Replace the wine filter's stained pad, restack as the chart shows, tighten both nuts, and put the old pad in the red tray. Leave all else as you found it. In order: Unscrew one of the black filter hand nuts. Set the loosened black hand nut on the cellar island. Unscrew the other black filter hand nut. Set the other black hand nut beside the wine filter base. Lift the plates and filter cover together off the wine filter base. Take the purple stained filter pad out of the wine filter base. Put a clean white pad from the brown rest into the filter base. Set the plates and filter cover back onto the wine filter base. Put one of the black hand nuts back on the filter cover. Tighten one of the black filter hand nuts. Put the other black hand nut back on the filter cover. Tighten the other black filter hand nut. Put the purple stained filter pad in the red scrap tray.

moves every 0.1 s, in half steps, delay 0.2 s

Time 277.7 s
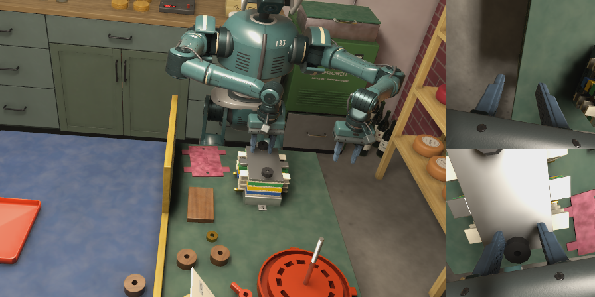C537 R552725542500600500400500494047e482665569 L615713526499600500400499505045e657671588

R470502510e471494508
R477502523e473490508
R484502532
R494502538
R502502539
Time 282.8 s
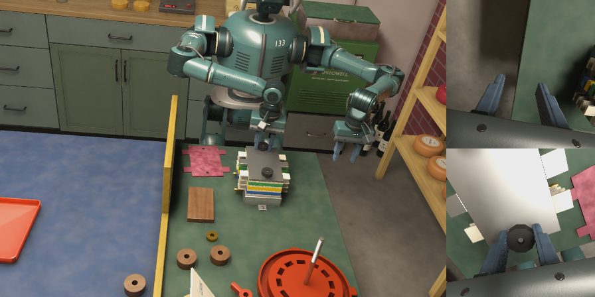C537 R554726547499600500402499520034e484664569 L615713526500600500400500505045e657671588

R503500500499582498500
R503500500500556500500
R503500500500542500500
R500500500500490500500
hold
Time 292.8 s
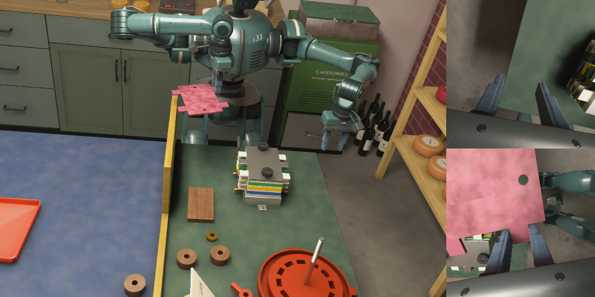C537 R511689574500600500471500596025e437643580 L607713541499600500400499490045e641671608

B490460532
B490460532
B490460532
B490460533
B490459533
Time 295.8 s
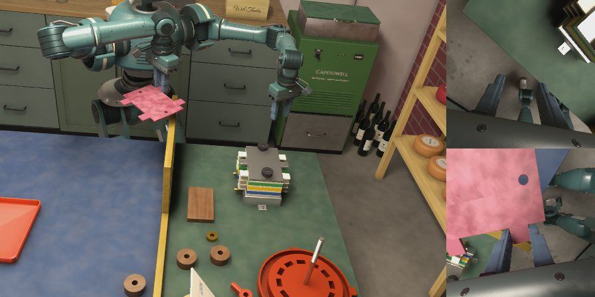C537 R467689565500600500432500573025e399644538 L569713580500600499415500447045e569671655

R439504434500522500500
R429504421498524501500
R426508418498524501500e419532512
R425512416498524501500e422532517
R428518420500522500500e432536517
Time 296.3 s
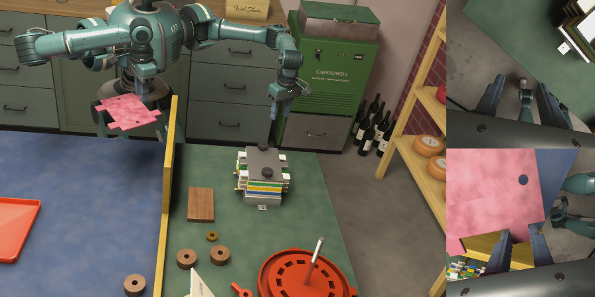C537 R452690548500600500446500584025e382650538 L569713580500600499415499447045e569671655

R428524420500522500500e438540518
R429530421498520501500e443540518
R429534421498518501500e450534521
R432540421498516501500
R434544425497516500500
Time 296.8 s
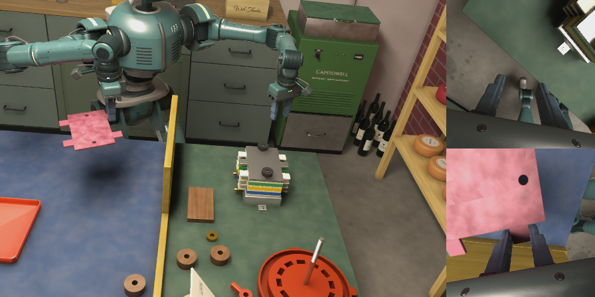C537 R433696527500600501463499593025e364660543 L569713580500600499415499447045e569671655

R434546425498514501500
R434546425498514501500
R434548425500514500500
R431548424499514498500
R432546426497514500500
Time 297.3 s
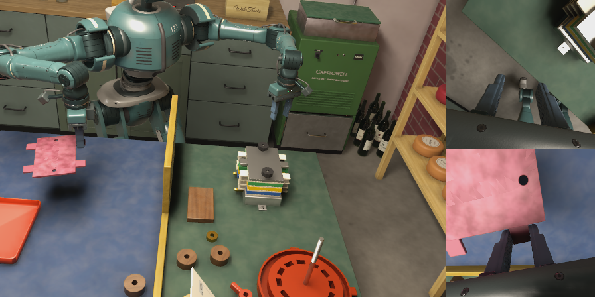C537 R415709507500600501477499597025e355668547 L569713580500600499415499447045e569671655

R434546425498514501500
R435546426498514501500
R435548426497514500500
R435546426497514500500e516498488
R439546428498514501500e527494479
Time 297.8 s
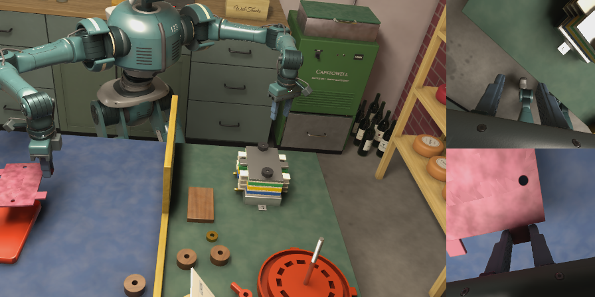C537 R397721488500600501489499599025e353672548 L569713580500600499415500447045e569671655

R453546443498512501500
R469548460497508500500
R486540478
R495530491
R502516499500500500500
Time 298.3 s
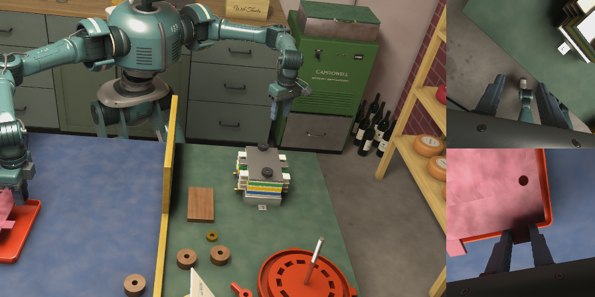C537 R384734474500600500500500600025e358673544 L569713580500600499415500447045e569671655

hold
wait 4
R502498499
hold
hold
hold
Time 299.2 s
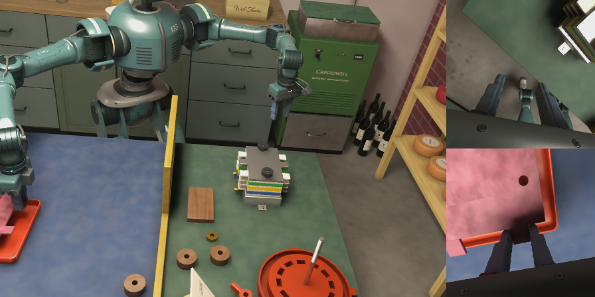C537 R384737473500600500500500600025e359674544 L569713580500600499415500447045e569671655

R500512503498498501500
R500528503496498501500
R500544503494498502500
R500550503494498502500
R501546502
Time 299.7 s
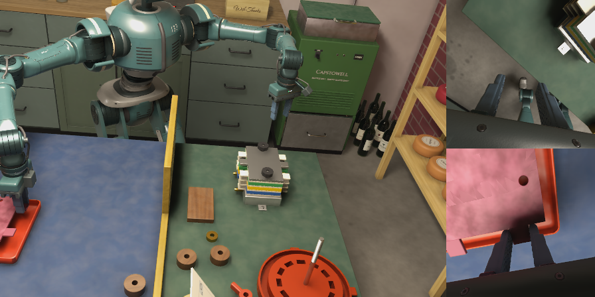C537 R384741474500600498498502600025e359674544 L569713580500600499415500447045e569671655

R500538500
R500528500
R500518500
R500508500
hold
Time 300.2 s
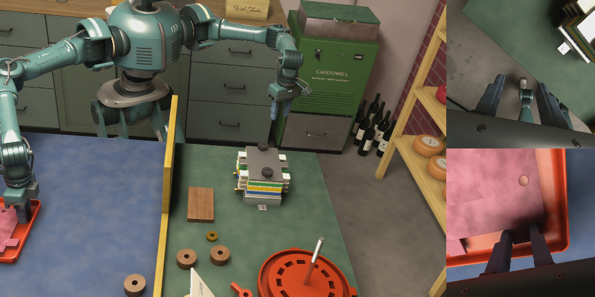C537 R384751474499600496498504600025e359677544 L569713580500600499415500447045e569671655

hold
R500502500500500500512
hold
hold
hold
R500496500
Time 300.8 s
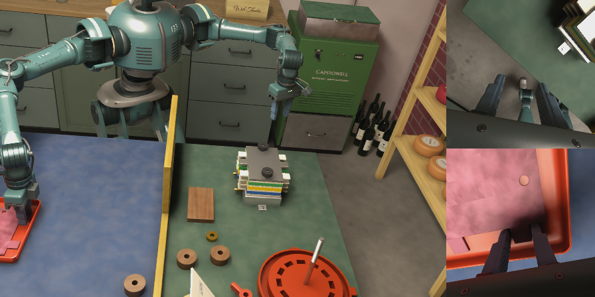C537 R384751474499600496498504600035e359677544 L569713580500600499415500447045e569671655

R500484500
R500466500
R500450500
R499440506500500500523
R499436516
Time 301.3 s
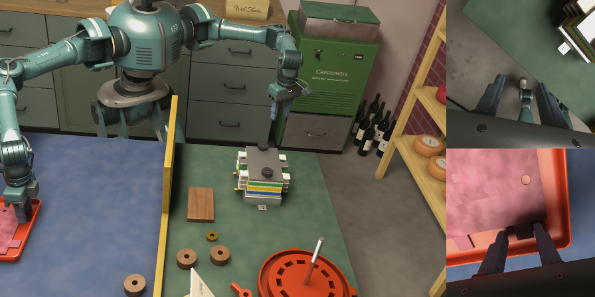C537 R384748474499600496498504600037e358677544 L569713580500600499415500447045e569671655

R498430530502500499500
R497424545504500499500
R499422551504500499500
R499426551504500499500
R499440541504500499500
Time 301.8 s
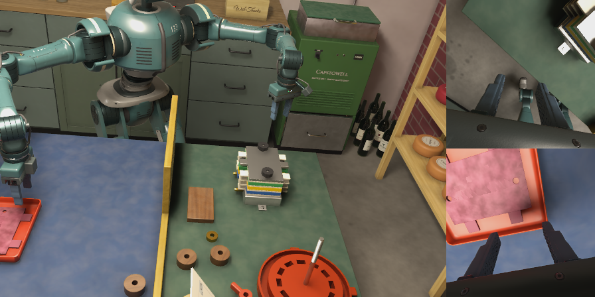C537 R384730480499600497498503600060e352674549 L569713580500600499415500447045e569671655

R499460528504500499500
R499478516
R501492507
hold
hold
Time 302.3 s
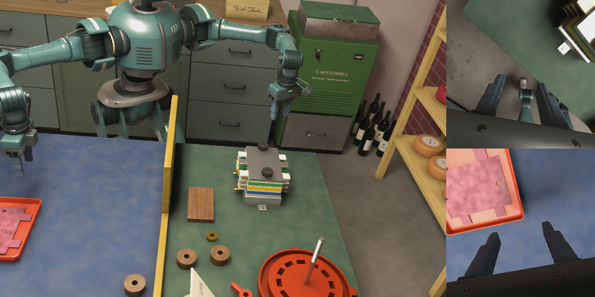C537 R383717489500600500498500600060e347674554 L569713580500600499415500447045e569671655

hold
hold
hold
hold
hold
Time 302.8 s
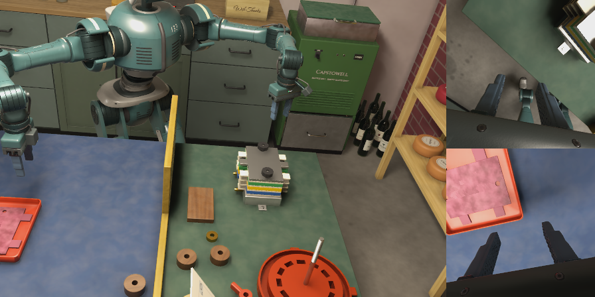C537 R384716489500600500498500600060e347674554 L569713580500600499415500447045e569671655

hold
hold
hold
hold
hold
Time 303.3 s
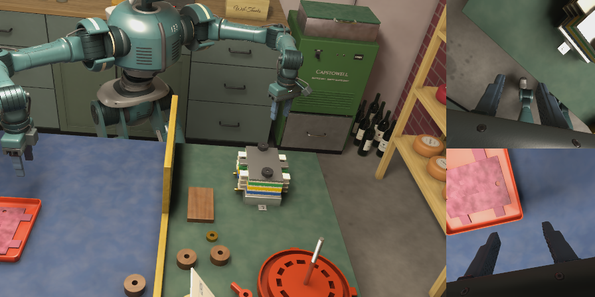C537 R384716489500600500498500600060e347674554 L569713580500600499415500447045e569671655

done
